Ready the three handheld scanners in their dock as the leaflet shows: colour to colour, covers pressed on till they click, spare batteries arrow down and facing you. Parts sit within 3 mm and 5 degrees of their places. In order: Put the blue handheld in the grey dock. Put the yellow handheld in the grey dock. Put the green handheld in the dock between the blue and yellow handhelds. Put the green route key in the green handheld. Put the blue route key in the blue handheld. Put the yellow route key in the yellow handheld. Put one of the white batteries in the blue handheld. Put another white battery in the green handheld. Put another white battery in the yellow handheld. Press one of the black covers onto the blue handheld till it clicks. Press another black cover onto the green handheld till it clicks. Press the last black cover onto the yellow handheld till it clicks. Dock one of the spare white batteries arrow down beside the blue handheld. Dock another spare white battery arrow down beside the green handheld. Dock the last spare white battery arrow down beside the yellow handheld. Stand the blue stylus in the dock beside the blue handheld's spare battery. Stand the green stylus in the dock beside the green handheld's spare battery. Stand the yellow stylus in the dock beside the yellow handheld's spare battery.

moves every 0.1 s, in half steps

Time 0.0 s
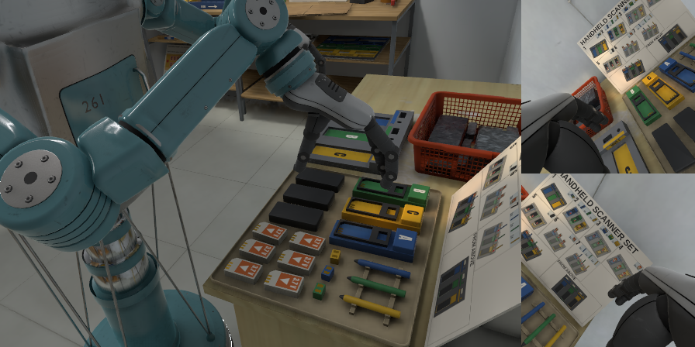C533 R520574364500600500593500463096t515488623i521606624m504606625e444553330 L513580472500600500407500537096t515512623i521394624m504394625e466568539

hold
B499505498
B496517495
B492531490
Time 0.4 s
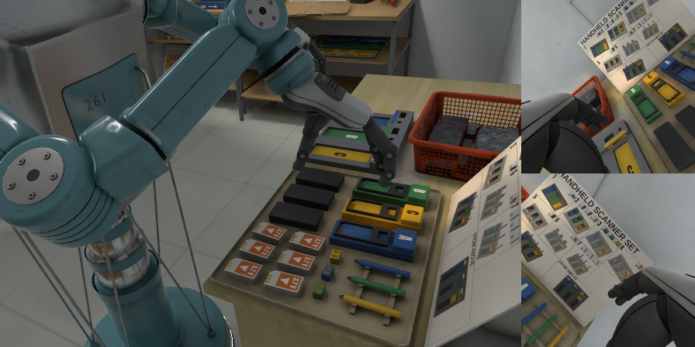C533 R520574367500600500592500462096t515488623i521606624m504606625e444553333 L514579475500600500408500538096t515512623i521394624m504394625e467568542

B490543486
B489550484
B489550484
B490543486
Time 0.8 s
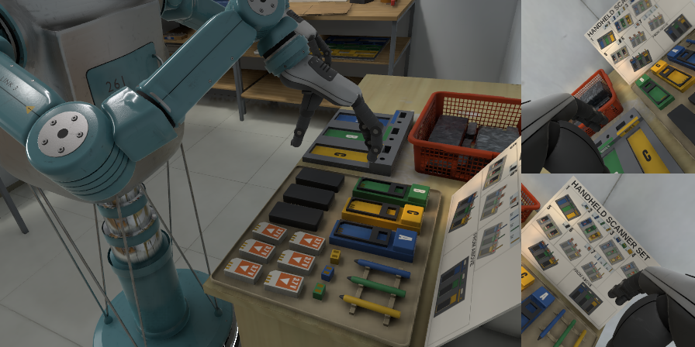C533 R521574384500600500590500457096t515488623i521606624m504606625e443553352 L520580492500600500410500543096t515512623i521394624m504394625e475568560

B493531489
B496515494
hold
hold
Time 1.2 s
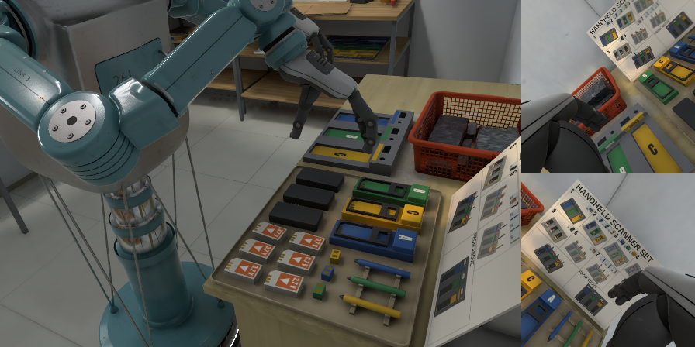C533 R520574388500600500590500456096t515488623i521606624m504606625e442553360 L521580496500600500410500544096t515512623i521394624m504394625e479568567

hold
hold
hold
hold
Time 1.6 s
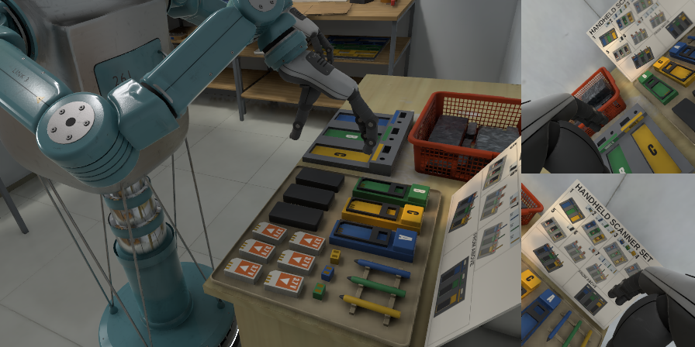C533 R520574388500600500590500456096t515488623i521606624m504606625e442553359 L521580496500600500410500544096t515512623i521394624m504394625e479568566

R496500498500498500500 L500500496500502500500m500501500
R485504489500486500500 L502508478500512500500t500494501i500506501m500506500
R470510478500472500500 L501516456500522500500t500489501i500511501m500512500
R460514469500466500500 L503520438500530500500t500488501i500512501m500512500
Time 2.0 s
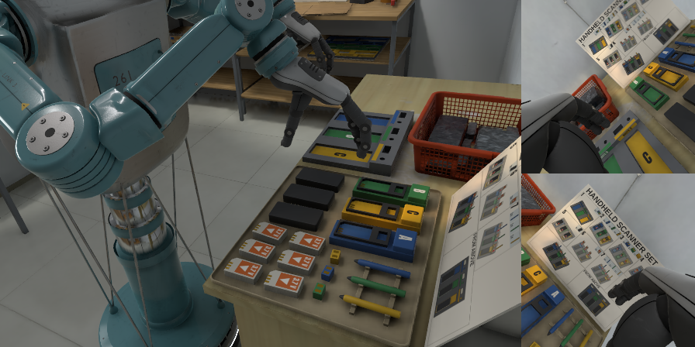C533 R516576384500600500595500469096t515488623i521606624m504606625e438554355 L521582490500600500416500554086t515504624i521403626m504402625e481569564

R458514467500464500500 L503522430500534500500t500489500i500511500m500512500
R458514469500462500500 L503524426500536500500t500491501i500505501m500502500
R456514469502462500500 L503524426500536500500t500499500i500500499m500501500
R456514469502462500500 L501524426498538500500t500497500i500501500m500501500
